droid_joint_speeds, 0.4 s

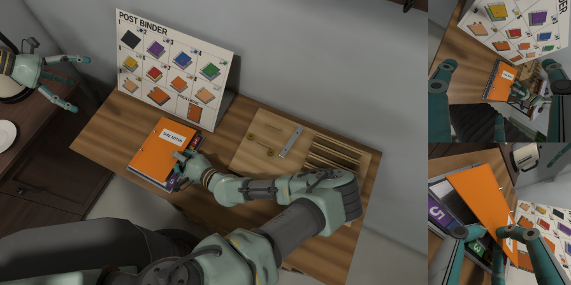R joints 46 63 -106 115 100 33 -11, 420 -185 58, 67 64 -38, 71 -41 57, 11, tips 0 -19 147, 1 1 138, -19 6 147. L joints 75 29 -73 67 -91 80 -59, 618 64 234, 2 -71 -71, 42 -64 65, 142, tips 0 82 147, 71 -41 147, -71 -41 147. Torso joints 485. Base. Camera 99 -289 866, 40 -3 -92, -14 -99 -3

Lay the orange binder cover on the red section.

[0.00, 0.00, 0.00, 0.00, 0.00, 0.00, 0.00, 0.86, 0.000, -0.015, 0.002, 0.021, 0.012, 0.009, -0.015, 0.004, 0.000, 0.00, 0.00, 0.00, 0.00, 0.00, 0.00, 0.00, 0.00, 0.000, 0.000, 0.000, 0.000, 0.000, 0.000, 0.000, 0.000, 0.000, 0.000, 0.000, 0.000, 0.000]
